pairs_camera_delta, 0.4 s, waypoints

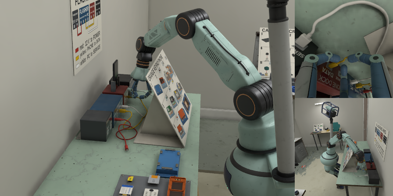R -49 -1 1796, -17 96 23, 33 27 -90, 21, tips 0 -19 133, 16 10 133, -16 9 132. Base. Camera 1472, 2 -93 -36

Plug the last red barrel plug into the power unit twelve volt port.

position x=+5 y=-33 z=-29 rotation rx=+0.6 ry=-0.4 rz=-0.3 grip=-1 thumb thumb_x=+0 thumb_y=-1 thumb_z=+0 index index_x=+0 index_y=+0 index_z=+0 middle middle_x=-1 middle_y=+0 middle_z=+0
